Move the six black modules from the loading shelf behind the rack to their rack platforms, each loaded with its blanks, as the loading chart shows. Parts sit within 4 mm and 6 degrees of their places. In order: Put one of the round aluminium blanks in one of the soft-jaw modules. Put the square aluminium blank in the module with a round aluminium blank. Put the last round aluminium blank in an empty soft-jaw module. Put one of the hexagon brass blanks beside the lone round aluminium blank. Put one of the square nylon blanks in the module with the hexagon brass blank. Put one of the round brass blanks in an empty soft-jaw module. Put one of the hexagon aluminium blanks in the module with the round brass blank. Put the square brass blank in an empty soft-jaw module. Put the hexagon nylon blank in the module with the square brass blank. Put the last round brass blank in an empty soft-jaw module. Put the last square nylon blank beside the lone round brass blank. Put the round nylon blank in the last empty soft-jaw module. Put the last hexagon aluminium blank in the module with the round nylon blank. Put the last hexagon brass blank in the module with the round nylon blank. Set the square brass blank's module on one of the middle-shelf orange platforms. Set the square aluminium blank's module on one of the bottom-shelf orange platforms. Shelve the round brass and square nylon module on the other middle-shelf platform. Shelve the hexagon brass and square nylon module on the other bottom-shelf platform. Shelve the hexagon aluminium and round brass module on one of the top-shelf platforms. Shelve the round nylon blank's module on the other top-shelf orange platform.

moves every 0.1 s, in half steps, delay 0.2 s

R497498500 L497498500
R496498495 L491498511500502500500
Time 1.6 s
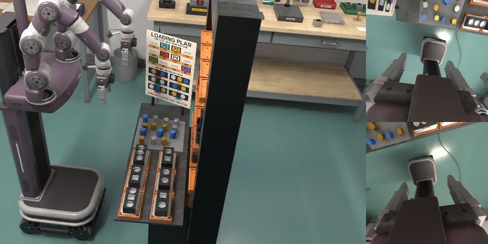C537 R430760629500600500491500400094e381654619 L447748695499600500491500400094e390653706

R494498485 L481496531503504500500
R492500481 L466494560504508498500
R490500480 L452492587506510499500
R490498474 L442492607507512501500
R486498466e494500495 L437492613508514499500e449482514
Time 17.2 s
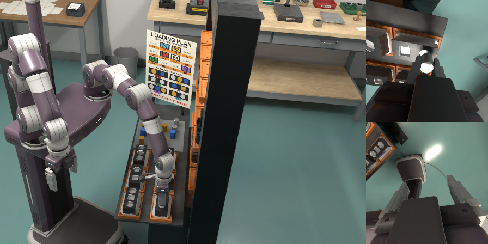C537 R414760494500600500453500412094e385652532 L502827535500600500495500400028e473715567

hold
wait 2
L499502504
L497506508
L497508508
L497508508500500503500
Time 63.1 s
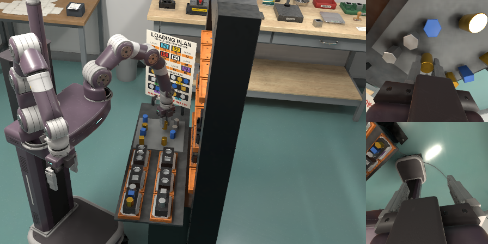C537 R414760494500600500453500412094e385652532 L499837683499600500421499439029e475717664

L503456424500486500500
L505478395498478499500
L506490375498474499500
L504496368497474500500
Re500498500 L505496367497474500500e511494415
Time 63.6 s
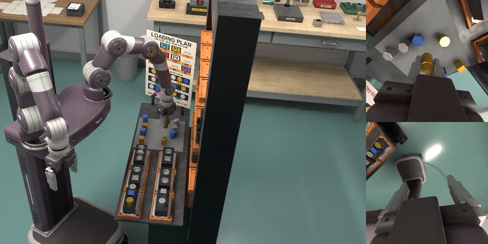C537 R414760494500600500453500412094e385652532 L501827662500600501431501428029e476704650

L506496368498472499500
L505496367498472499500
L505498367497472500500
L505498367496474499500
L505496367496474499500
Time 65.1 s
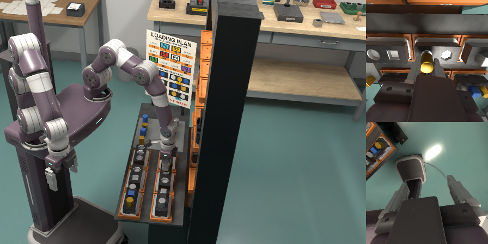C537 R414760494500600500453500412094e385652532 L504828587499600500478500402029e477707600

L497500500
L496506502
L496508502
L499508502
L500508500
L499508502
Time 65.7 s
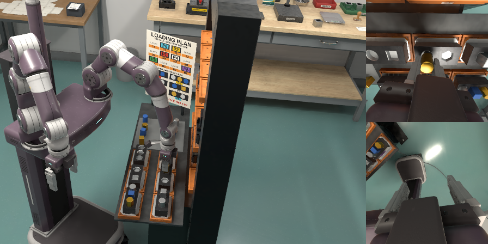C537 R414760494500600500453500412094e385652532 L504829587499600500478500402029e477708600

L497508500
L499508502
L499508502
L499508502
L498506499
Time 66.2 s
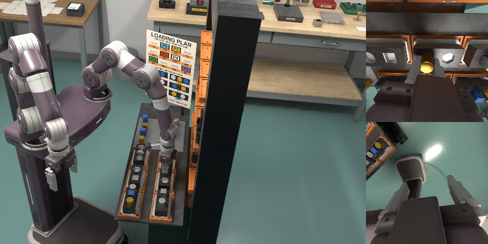C537 R414760494500600500453500412094e385652532 L504833587499600500478500402029e478711599

L500502500
hold
hold
L499500502500500500514
L499500502500500500507
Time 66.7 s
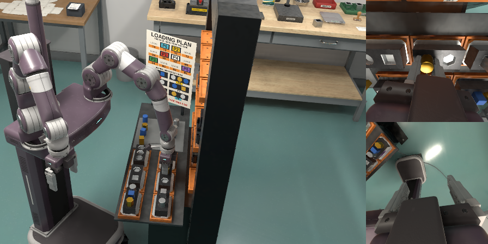C537 R414760494500600500453500412094e385652532 L504834587499600500478500402029e479712599

hold
L497480500
L497454500
L498432509
L501422521
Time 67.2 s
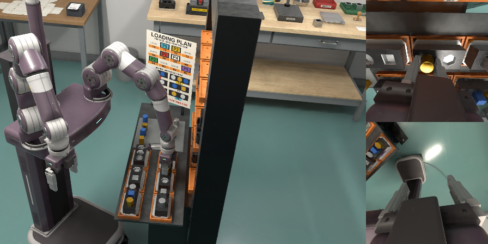C537 R414760494500600500453500412094e385652532 L504831587499600500478500402036e478709600

L505442555502502501505
L509474593
L512496621502504501497
L512504634
L510508640502504501500
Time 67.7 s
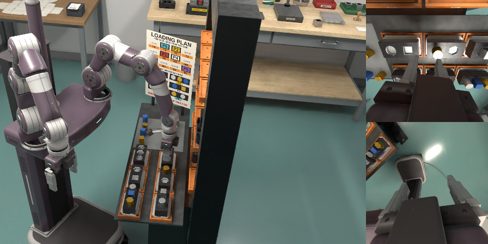C537 R414760494500600501453501412094e385652532 L506818601499600500477500403041e477698612

Re500498500 L512508641502504501500e504514589
L513508642503504500500e503514591
Re501496498 L512508641503504500500e502516585
L512508641503504500500
L513506642503504500500
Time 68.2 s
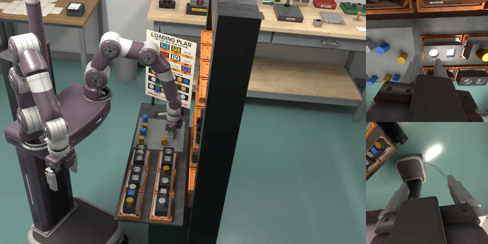C537 R414760494500600500453501412094e386651532 L509820637499600499473499404038e479701636

L512506641503504500500
L511508643503504500500
L512508641504504498500
L512508638504504498500
L510522617503504500500
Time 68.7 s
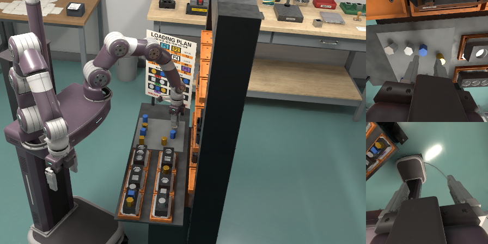C537 R414760494500600500453501412094e386651532 L513823674499600498470498405038e479709658

L507542589
L504552554503502500500
L501552521
L498534503
L498514499
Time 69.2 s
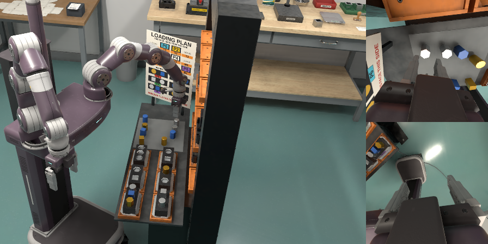C537 R414760494500600500453500412094e386651532 L516832697499600499467498406038e479725669

hold
hold
L498518499
L498538499
L498546499
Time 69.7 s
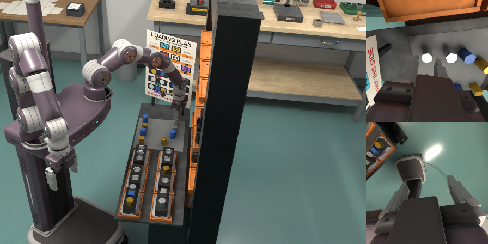C537 R414760494500600500453500412094e386651532 L516836697499600500467500406038e479728669

L500540500501500498500
L498522499
L498504499501500498462
hold
hold
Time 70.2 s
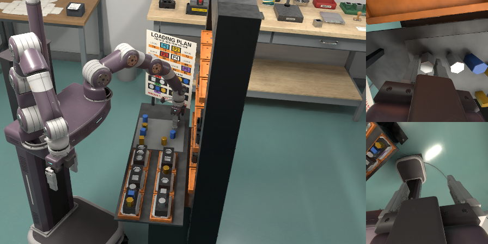C537 R414760494500600500453500412094e386651532 L516846697500600500467500406038e480735669

hold
hold
hold
hold
hold
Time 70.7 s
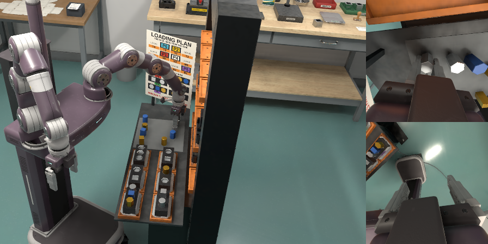C537 R414760494500600500453500412094e386651532 L516845697500600500467500406027e480735669

L498494499
L498474499
L498450499
L497426498
L497412498
L497408488499498502500
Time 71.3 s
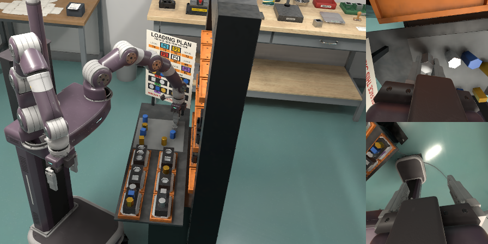C537 R414760494500600500453500412094e386651532 L516839697500600500467501406027e479730669

L495418471
L492444435499496502500
L488472402499494502500
L486490378499492502500
L485496367499492502500e501470427
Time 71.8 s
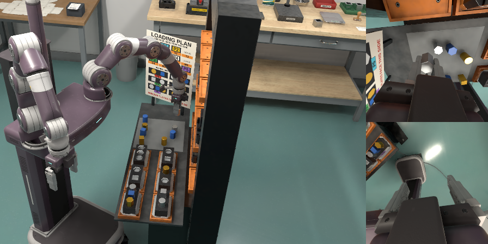C537 R414760494500600500453500412094e386651532 L515820685500600501470501405027e478708661

L484498364497492500500
L483498362497490500500
L484498364497490500500
L484498364497492500500
L483498362497492500500
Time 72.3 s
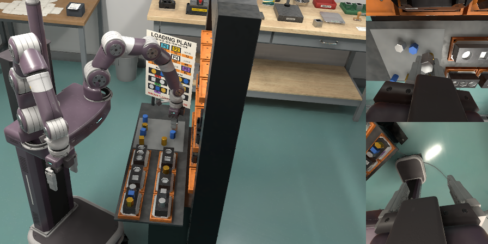C537 R414760494500600500453500412094e385652532 L511819650500600501478501402027e478701640

L483498362497492500500
L486498362497490500500
L484498364497490500500
L483498362497492500500
L482498364496492499500
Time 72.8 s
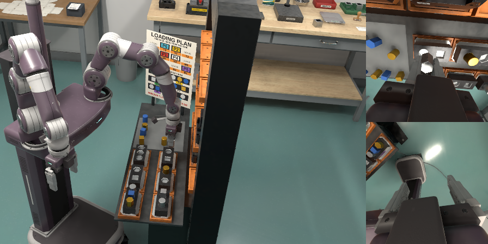C537 R414760494500600500453500412094e385652532 L508819614500600502486502401027e478699618

L483498365497490500500
L485500369497492500500
L487512383497494500500
L490524406497494500500
L493538447
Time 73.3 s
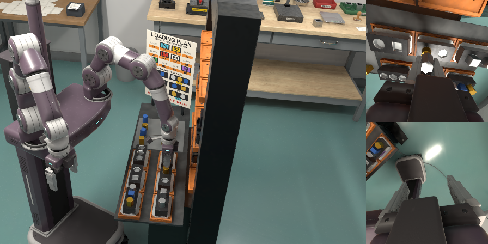C537 R414760494500600500453500412094e385652532 L505819583500600502493502400027e475700600

L496542479497498500500
L498528496
hold
hold
hold
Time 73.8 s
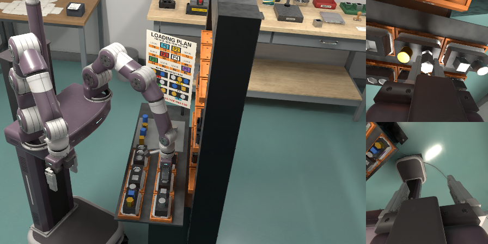C537 R414760494500600500453500412094e385652532 L503828574499600501495501400027e475709591

hold
L500498500
hold
L499498502
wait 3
L499500502
L499504502
L499508502
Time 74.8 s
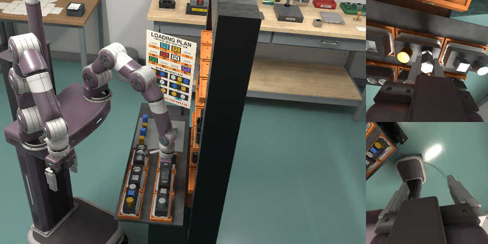C537 R414760494500600500453500412094e385652532 L503828574499600501495501400027e475709591

L500510500
L500510500
L499510502
Re500498500 L499510502e498514503
L499510502
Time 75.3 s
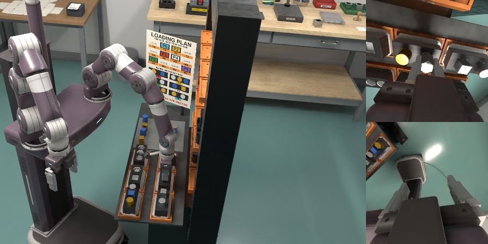C537 R414760494500600500453500412094e385652532 L504831574499600501495501400027e476712591

L499510502
L499510502
L500506500
L500502500
hold
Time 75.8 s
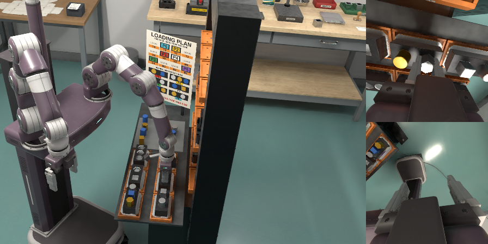C537 R414760494500600500453500412094e385652532 L503834574499600501495501400027e476715591

L499500502
hold
L499498502
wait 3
L499498502500500500515
L499498502500500500508
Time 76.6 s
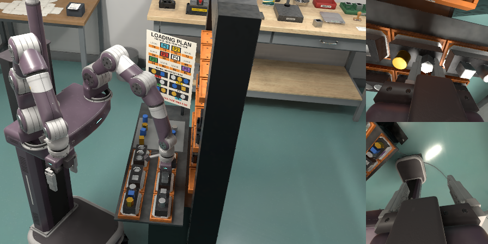C537 R414760494500600500453500412094e385652532 L503834574499600501495501400027e476715591

hold
hold
L500496500
L500478500
L499456502
L495438506
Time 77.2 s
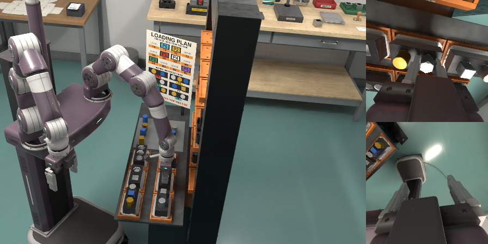C537 R414760494500600500453500412094e385652532 L503834574499600501495501400035e476715591

L491434515
L481456544499498502500
L469484572500494503500
L458502599502492501500
L452506617500492500500
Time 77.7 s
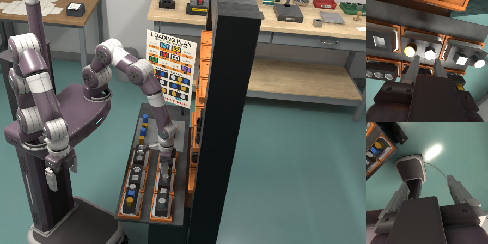C537 R414760494500600501453501412094e385652532 L501820580500600500496500400035e472701598

L447506623500494500500
L446506625503494500500
L446508625503492500500
L446508625502492501500e489496585
Re499500502 L446506625502492501500e470502591
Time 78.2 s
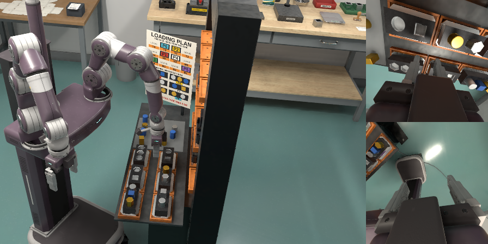C537 R414760494500600501453501412094e385652532 L488822610500600500503500400035e471696616

L446506625502492501500e469502595
Re502498497 L447506623502492501500e503500606
Re501502498 L449510618500492500500e510504614
L462528595500494500500e489526595
L475544572e487546566
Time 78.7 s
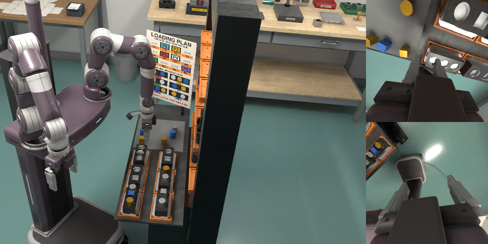C537 R414760494500600501453501412094e386651531 L473824642499600499510499401035e471697645

Re496502505 L485552536504498501500e502552537
L496546512
L500528500
hold
hold
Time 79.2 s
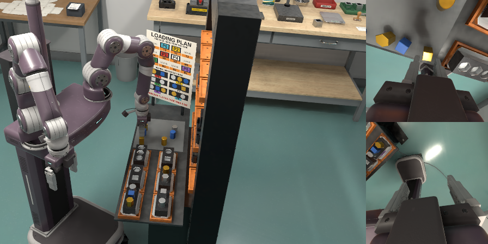C537 R414760494500600500453500412094e385652532 L469834654500600499513499401035e470707655

hold
L498518499
L498538499501498498500
L500544500
L500538500
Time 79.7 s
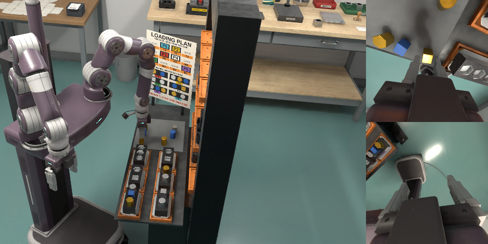C537 R414760494500600500453500412094e385652532 L469838654499600500513500401035e472712655

L500520500
L500504500500500500465
hold
hold
hold
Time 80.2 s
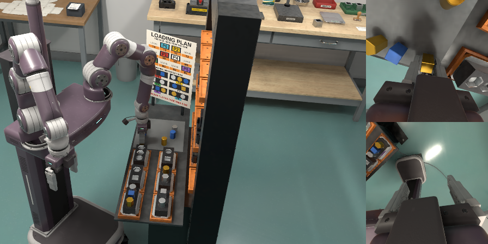C537 R414760494500600500453500412094e385652532 L469844654500600500513500401025e473717656

L497494500
L497478500
L498456499
L501432496
L500420487500502500500
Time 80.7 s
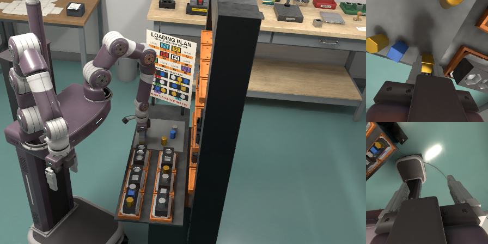C537 R414760494500600500453500412094e385652532 L469840654500600500514500401025e472713655

L498434460
L497456432500504500500
L501478402497508500500
L499492380497508500500
L498498372497508500500
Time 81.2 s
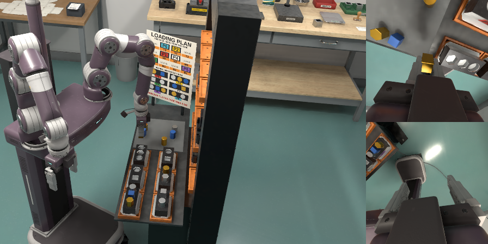C537 R414760494500600500453500412094e385652532 L469826641500600501510501401025e472699641

L497496371496508499500
L497496371496508499500
L495498372496510499500
L497498374496510502500
L499496375496508502500
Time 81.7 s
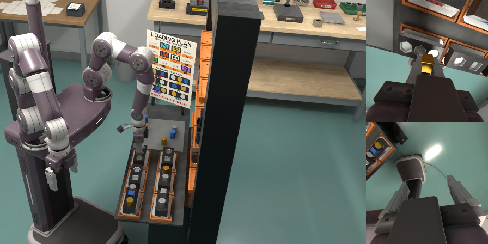C537 R414760494500600500453500412094e385652532 L469826608500600502503502400025e471699606

Re500498500 L499496380497508500500e476500408
Re503500500 L499498390497508500500e488502412
L498504418e492508435
Re501500498 L502508446497504500500e495510458
L500504474
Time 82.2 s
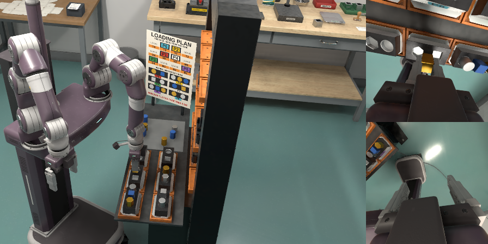C537 R414760494500600500453500412094e385652532 L468826579499600501497501400025e465699582

hold
hold
hold
L500500500
L502502501500500500500
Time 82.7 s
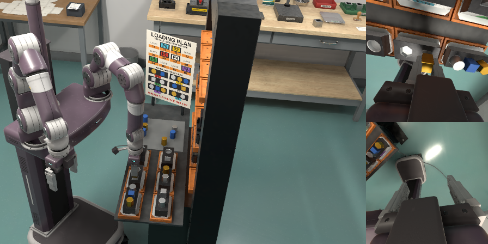C537 R414760494500600500453500412094e385652532 L468827576500600500496500400025e464700580

L502506501
L500508503
L499510502
L499508502
L499508502
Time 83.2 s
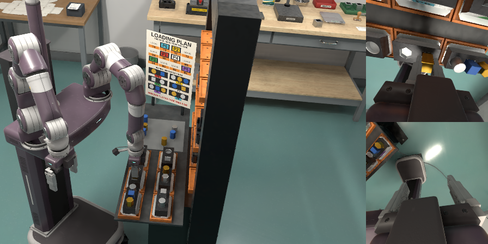C537 R414760494500600500453500412094e385652532 L469830576499600500496500400025e465702579

L499508502
Re500502500 L499510502e509512489
L500510500
L499508502
L499504502
